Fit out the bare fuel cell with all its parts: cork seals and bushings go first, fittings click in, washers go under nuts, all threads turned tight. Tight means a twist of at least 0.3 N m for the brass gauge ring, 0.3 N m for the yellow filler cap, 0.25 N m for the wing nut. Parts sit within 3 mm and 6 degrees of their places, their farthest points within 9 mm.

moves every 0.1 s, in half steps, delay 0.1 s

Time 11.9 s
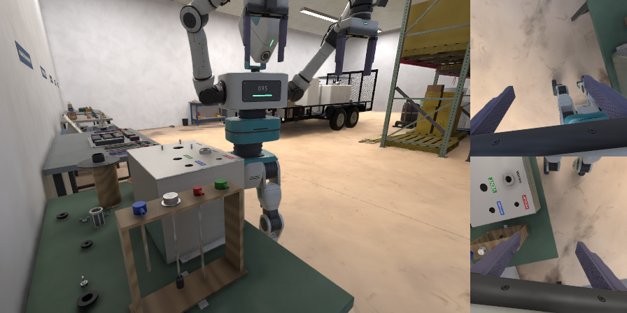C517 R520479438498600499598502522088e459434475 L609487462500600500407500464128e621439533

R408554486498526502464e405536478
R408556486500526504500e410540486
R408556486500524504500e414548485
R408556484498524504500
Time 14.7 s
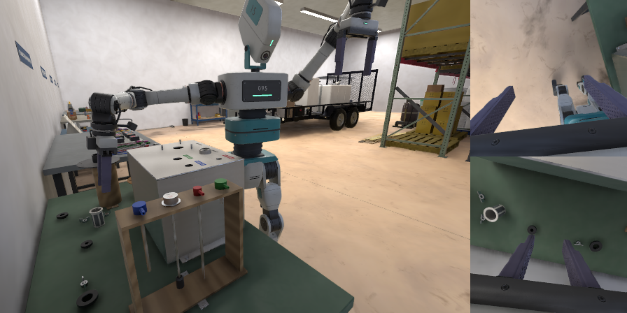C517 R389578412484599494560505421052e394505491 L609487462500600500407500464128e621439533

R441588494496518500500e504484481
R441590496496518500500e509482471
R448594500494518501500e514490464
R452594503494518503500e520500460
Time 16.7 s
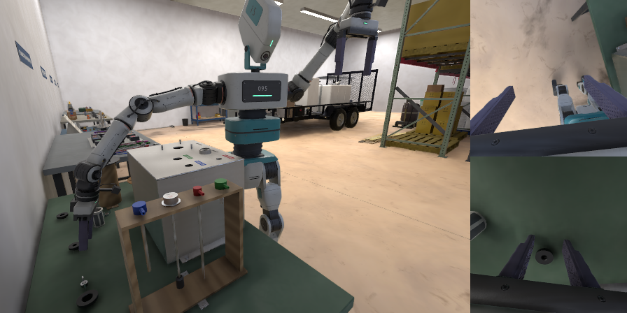C517 R366628413480598493536501407052e408515469 L609487462500600500407500464128e621439533

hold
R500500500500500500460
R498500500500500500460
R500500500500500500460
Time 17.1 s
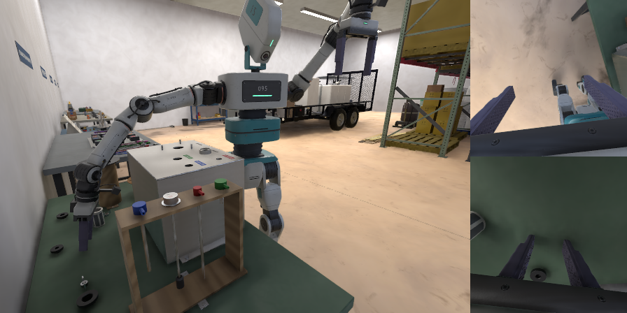C517 R365628413480598493536501407052e408515469 L609487462500600500407500464128e621439533

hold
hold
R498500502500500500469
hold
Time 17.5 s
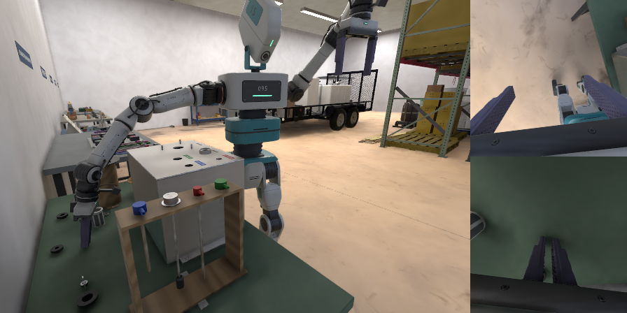C517 R366628413480598493536501407012e408515469 L609487462500600500407500464128e621439533

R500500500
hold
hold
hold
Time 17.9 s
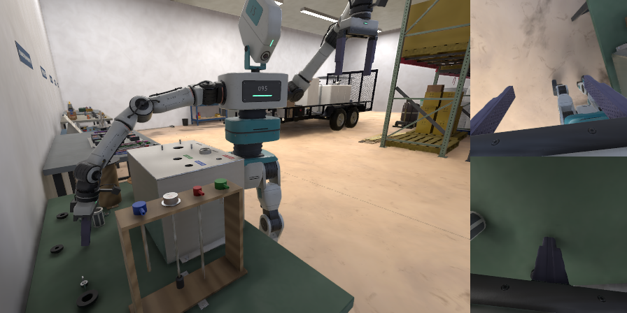C517 R365628413480598493536501407000e408515469 L609487462500600500407500464128e621439533

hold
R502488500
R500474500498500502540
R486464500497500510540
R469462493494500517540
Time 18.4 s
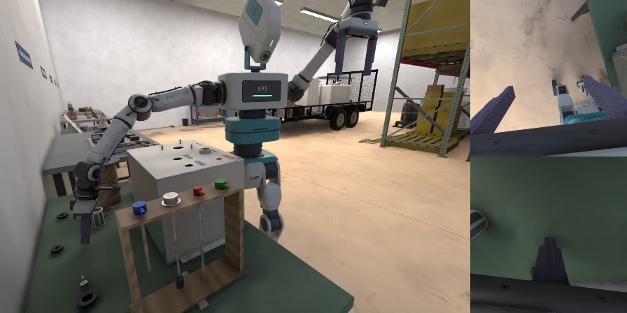C517 R365624413478597492536501407000e405510471 L609487462500600500407500464128e621439533

R455470489490500523540
R446482486489500527535
R446490484489500527500e499510506
R450494485491500525500e502516500
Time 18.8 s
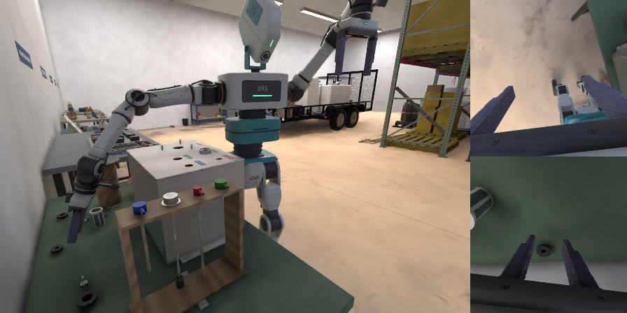C517 R355618411462591486536500407052e403509474 L609487462500600500407500464128e621439533

R461496492492500519500e504508496
R477498490495498511500
R487500495497498506500
hold
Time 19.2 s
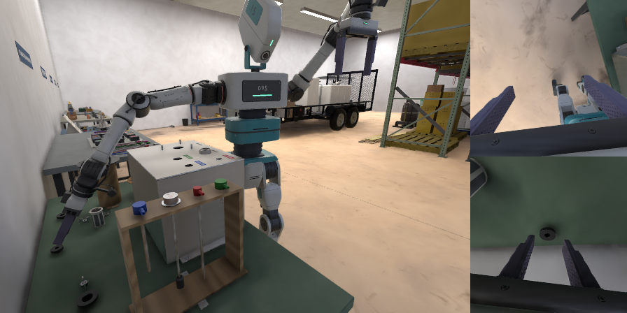C517 R348618408451585481536500407052e404510473 L609487462500600500407500464128e621439533

hold
hold
hold
R492510499502502500500
R486522498
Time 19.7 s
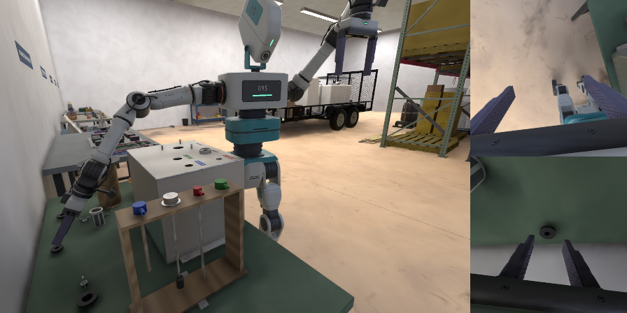C517 R348618408451585480536500407052e405511472 L609487462500600500407500464128e621439533

R483530496
R481532496
R483528496
R488522497
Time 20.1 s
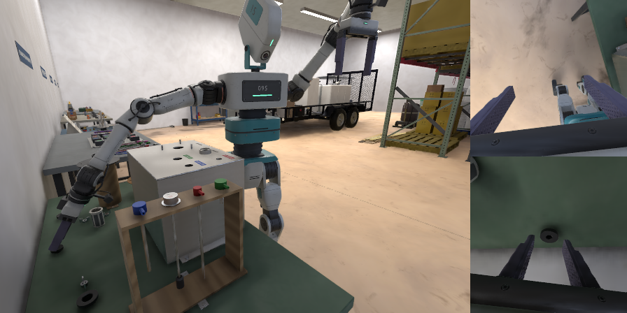C517 R344624408451585481536500407052e410520468 L609487462500600500407500464128e621439533

R494512499
hold
hold
R500500500500500500460
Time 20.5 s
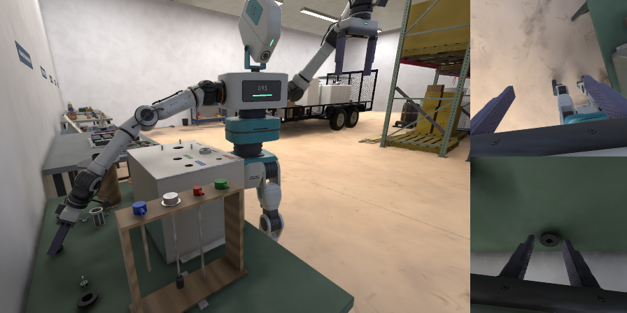C517 R343627407451585481536500407052e412523468 L609487462500600500407500464128e621439533

R500500500500500500460
R500500500500500500460
hold
R500500500500500500460
R500500500500500500490
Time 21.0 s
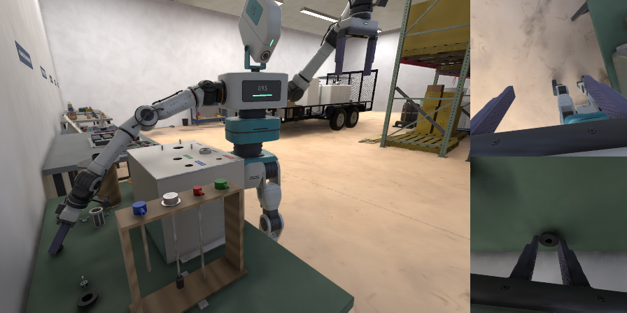C517 R343627407451585481536500407034e412523468 L609487462500600500407500464128e621439533

R500500500500500500490
R500500500500500500490
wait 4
R500484500
R500464498
R504446500
R512436501
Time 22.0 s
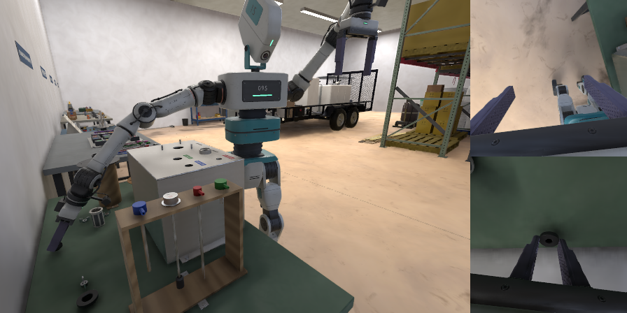C517 R343621407451585481536500407034e408516470 L609487462500600500407500464128e621439533

R524422501
R534410500
R544406499
R552408498
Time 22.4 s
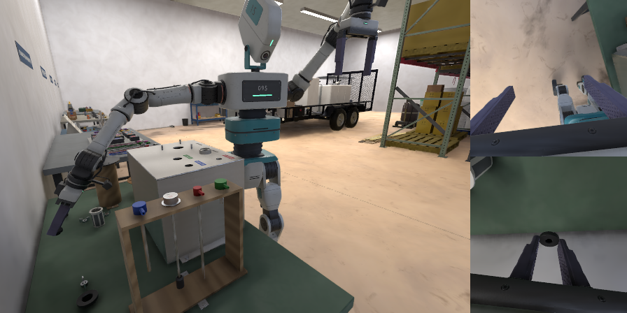C517 R349604407451585481536500407034e398503482 L609487462500600500407500464128e621439533

R558412498
R562416499
R567420503
R571424506
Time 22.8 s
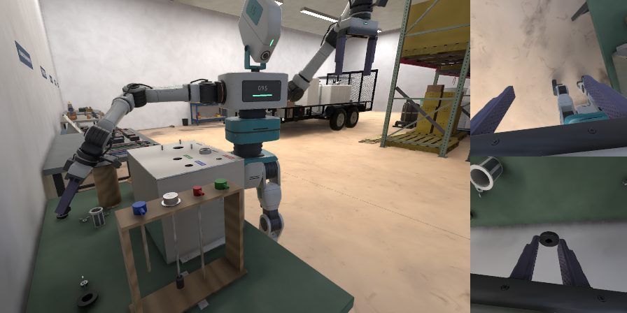C517 R362585407451585481536500407034e394501491 L609487462500600500407500464128e621439533

R577430508
R581434509
R584438511
R584440513
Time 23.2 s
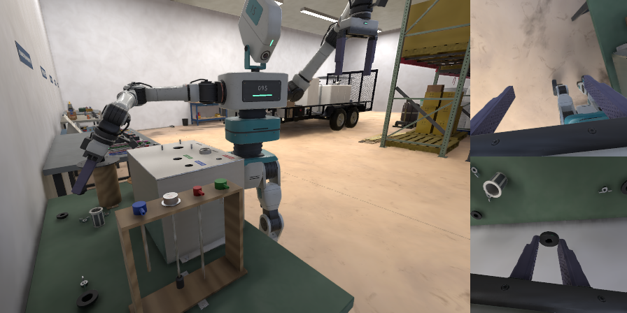C517 R378569409450585480536499407034e393500494 L609487462500600500407500464128e621439533

R588444514
R590446514
R590448514
R592450516
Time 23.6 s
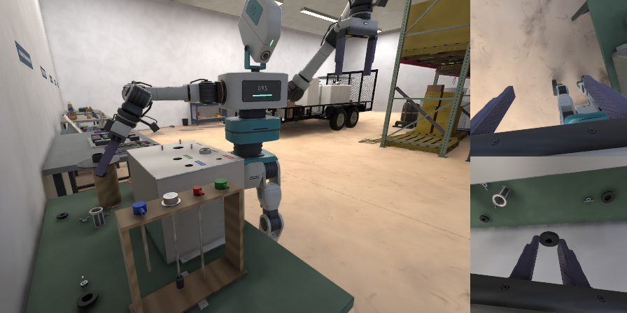C517 R397556412450585480536499407034e394500490 L609487462500600500407500464128e621439533

R595456518
R598462517
R600468517
R601476519e532482440 Le498500500
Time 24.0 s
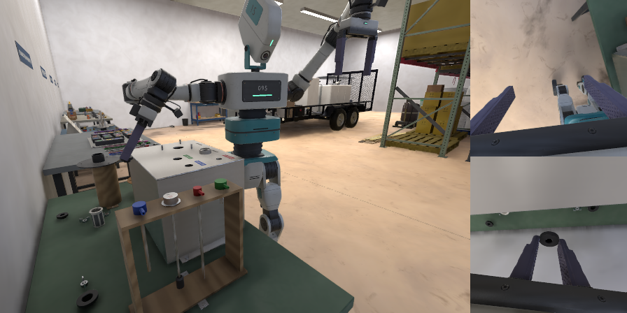C517 R417546416450585480536499407034e399499480 L609487462500600500407500464128e621439533

R595486520e536470444
R587488519e533458452
R585494521e539456451
R591498520e548458446
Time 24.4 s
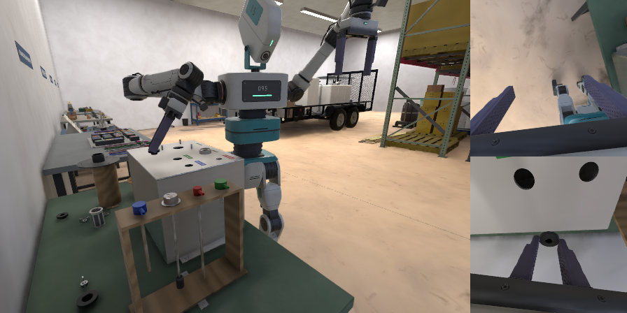C517 R437543421450585481536500407034e407491469 L609487462500600500407500464128e621439533

R599504523e564452441
R604508527e574442444
R602512531e581434451
R598516533e584436459
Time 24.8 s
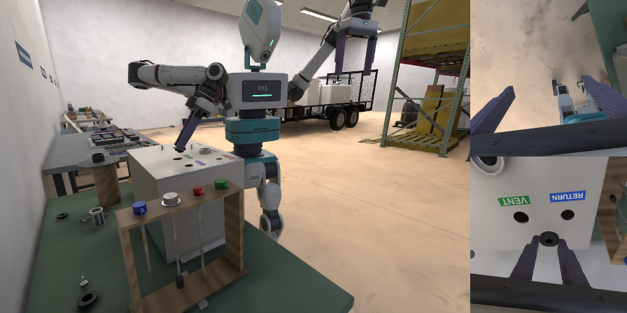C517 R459544426450584481536500407034e422478457 L609487462500600500407500464128e621439533

R594520534e586458460
R588524535e584482461
R576526530e573494468
R555520522
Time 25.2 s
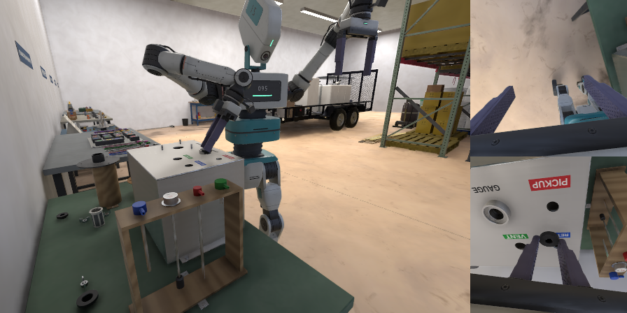C517 R478548434450584481536500407034e441472449 L609487462500600500407500464128e621439533

R532512515
R513504507
hold
hold
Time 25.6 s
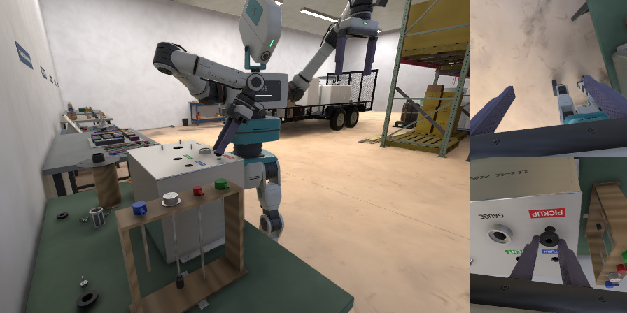C517 R484550436451585481536500407034e445472447 L609487462500600500407500464128e621439533

hold
R500508498
R500514498
R500516498
R500516500
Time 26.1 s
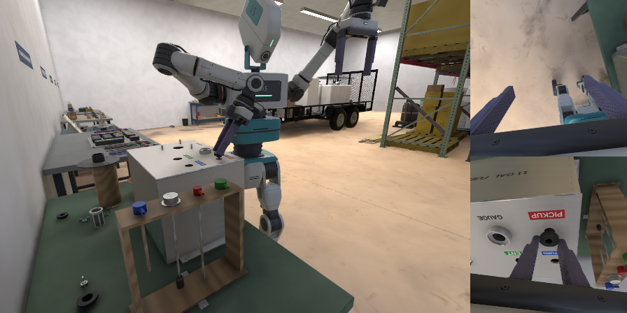C517 R484552436451585481536500407034e445473447 L609487462500600500407500464128e621439533

R498516500
R498514500
hold
R500506498
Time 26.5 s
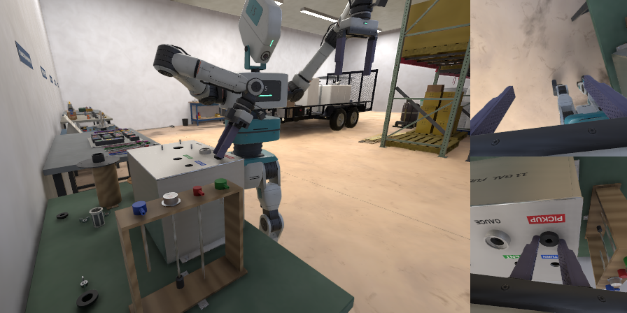C517 R484555436451585481536500407034e446475446 L609487462500600500407500464128e621439534

hold
hold
R500512498
R500524498
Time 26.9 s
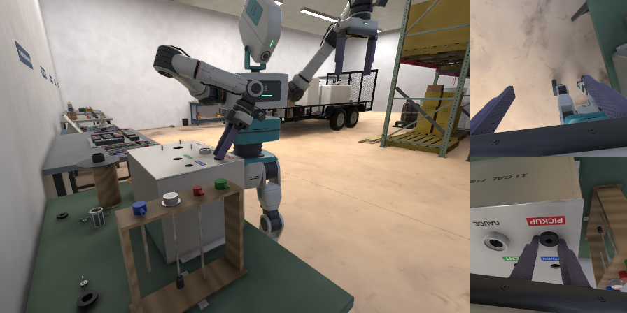C517 R484555436450585481536500407034e446475446 L609487462500600500407500464128e621439533

R500536498
R500546498
R500548498
hold
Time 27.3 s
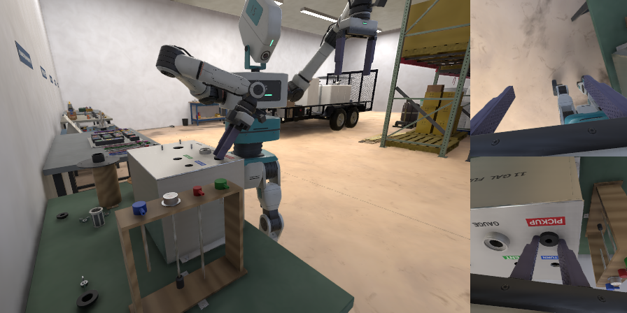C517 R484555436448583479535499407034e448475445 L609487463500600499407500464128e621439534

hold
R500538498
R500526498
R500514498
R500504498
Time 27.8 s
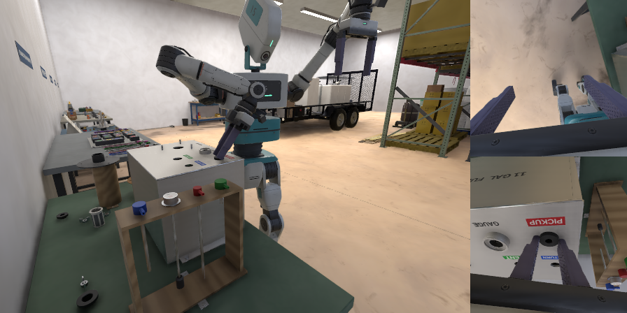C517 R484555436449584480535500406034e447475446 L609487462500600500407500464128e621439533

R500502498
hold
hold
hold
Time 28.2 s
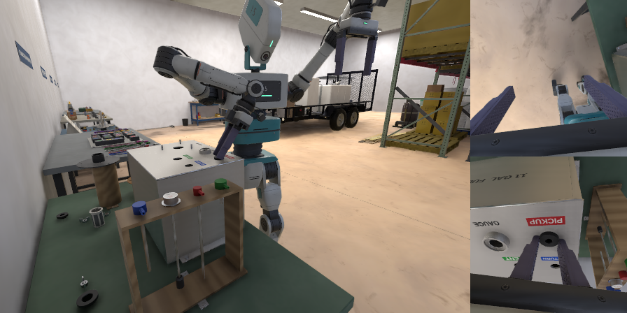C517 R484555436450585481536500407034e446475446 L609487462500600500407500464128e621439533

hold
R500504498500498500515
hold
hold
hold
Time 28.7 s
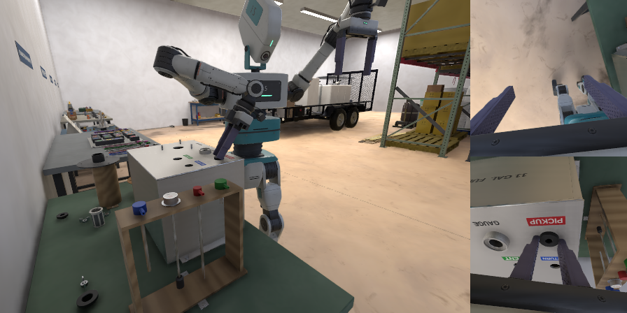C517 R484555436451585481536500407036e446475446 L609487462500600500407500464128e621439533

hold
hold
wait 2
R508488503
R517470508502500498500
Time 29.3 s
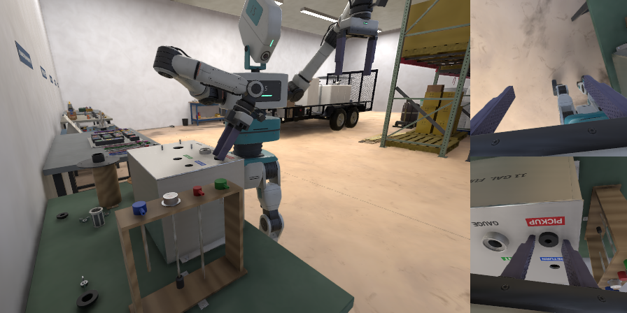C517 R484555436451585481536500407049e446475446 L609487462500600500407500464128e621439533

R521450512503500490500e491472513
R520440516506500481500e471458527
R508446519509500475500e444464538
R494460519513500468500e418494541
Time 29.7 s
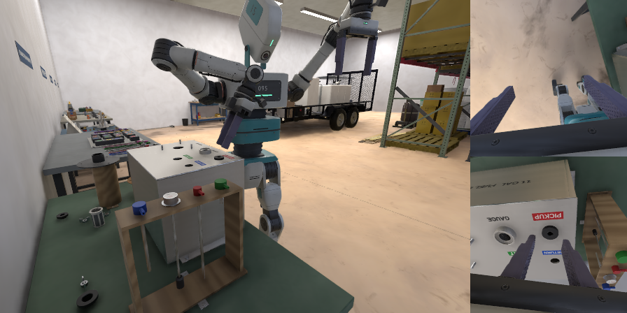C517 R488543440462591485536500407049e440468451 L609487462500600500407500464128e621439533

R485472514514500464500e402522543
R481478512514502464500e406536545
R481480512512500466500e415540548
R483484512513500470500
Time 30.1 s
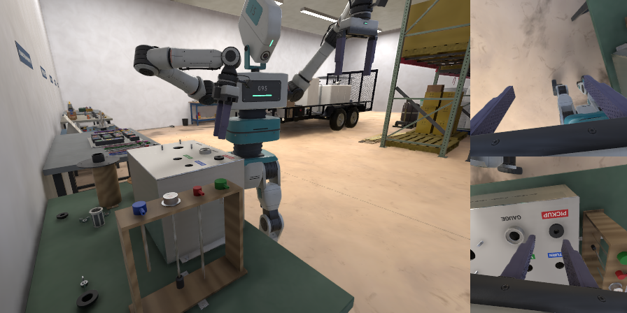C517 R484538443487599494536499407049e419474461 L609487462500600500407500464128e621439533

R487488509510500477500
R490492505506500485500
R494496503503500494500
hold
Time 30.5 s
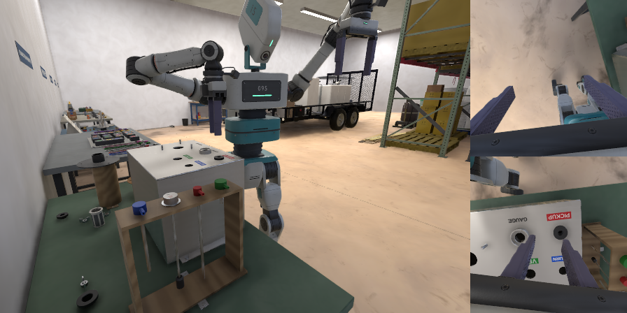C517 R482536444500600500536500407049e411480466 L609487462500600500407500464128e621439534

hold
B500500501
B502500509
B505500525
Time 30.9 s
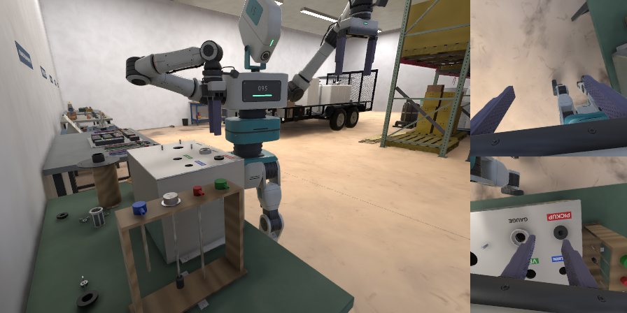C517 R483536444500600500537500407049e412480465 L610487463500600500407500463128e621439534

R504500498 L504502500 B509500543
B512501556
R504500500 L504502502 B513501563
B513501565
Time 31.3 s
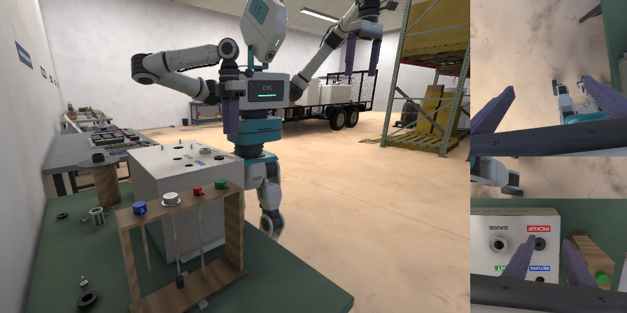C517 R503536435500600500551500414049e429480445 L625487473500600500414500449128e624439546

B512501561
B511500551
B508500536
L498498498 B504500519
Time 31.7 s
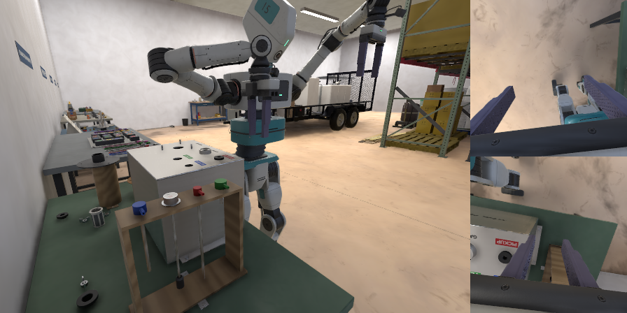C517 R523536429500600500564500423049e449479428 L637487487500600500423499436128e626439559

R496500500 L496498498 B496500506
B483500503
B467500507
B454500511
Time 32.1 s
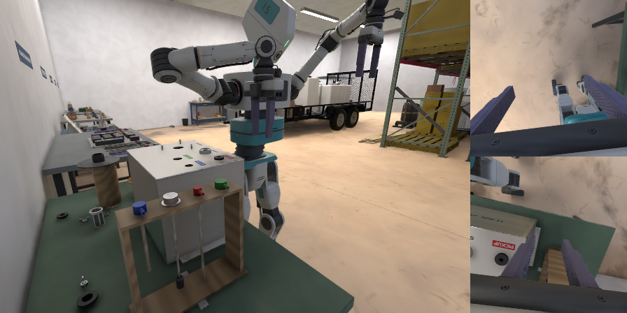C517 R521536434500600500565501424049e446480432 L634487493500600500424500435128e621439565

B447499513
B447499513
B452499512
L502502496 B463500509
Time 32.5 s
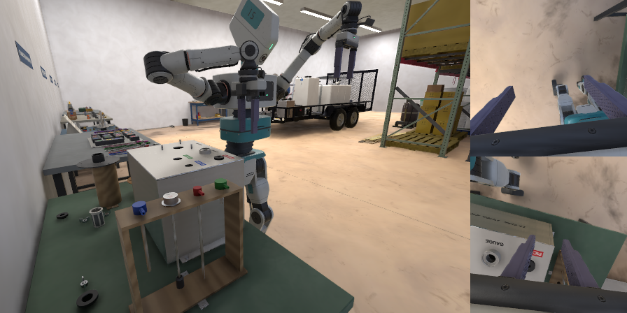C517 R509535452500600500568500427049e436480446 L620487515500600500427500432128e605439586

B478500506
B493500499
B498500486
B496500468
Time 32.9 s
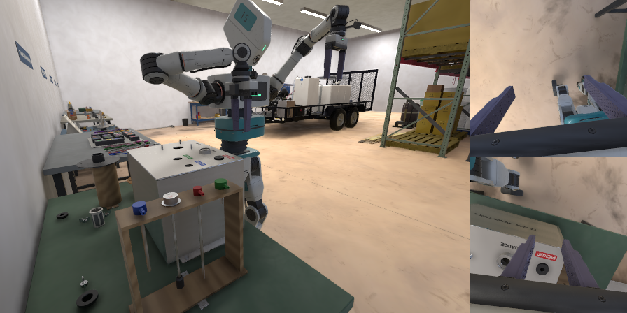C517 R505536456500600500568500427049e431480451 L616487518500600500426500432128e601439590

R496500500 L496498500 B491500451
R492498503 B488501441
B486501439
B487501444
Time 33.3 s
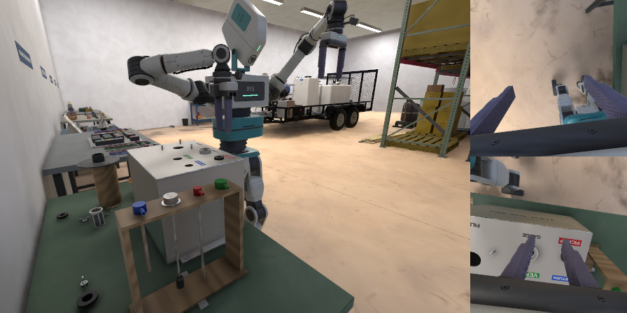C517 R483536460500600500555500416049e409480467 L603487504500600500416500445128e600439576

B490500455
B494500472
hold
R504502498 L504502500
